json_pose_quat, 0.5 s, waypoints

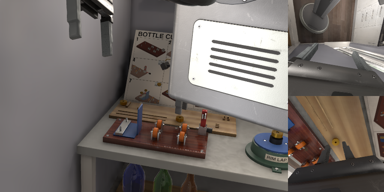R 454 -432 923, 0 0 -100, 15 -99 0, 40. L 393 46 1223, -42 34 -84, -19 88 44, 110. Camera -72 497 1358, 56 -75 -35, -79 -61 5
{"right": {"position": [0.454, -0.432, 0.923], "rotation": [0.002, 0.997, 0.077, 0.000], "gripper": 0.040}, "left": {"position": [0.393, 0.046, 1.223], "rotation": [0.188, 0.139, -0.950, -0.206], "gripper": 0.110}}

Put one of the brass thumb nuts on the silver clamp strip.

{"right": {"position": [0.455, -0.432, 0.888]}, "left": {"position": [0.393, 0.046, 1.222]}}
